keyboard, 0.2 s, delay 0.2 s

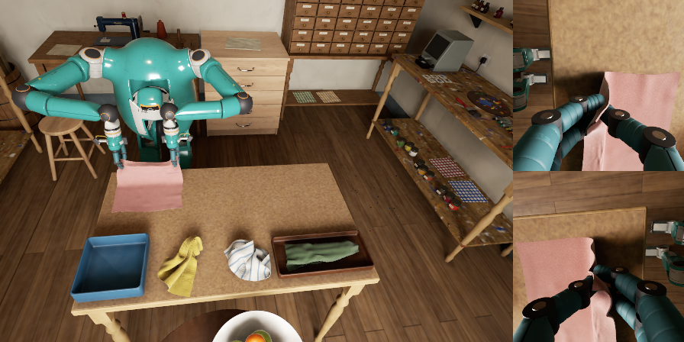R -510 900 941, 2 99 -14, -12 15 98, 0, tips 0 -6 146, 12 3 147, -12 3 147. L -292 898 972, 1 99 -14, 14 -14 -98, 0, tips 0 8 146, 12 -2 147, -12 -4 147. Base. Camera 1000, 5 69 72, 100 -7 0

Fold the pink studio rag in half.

B 26 0 0.0
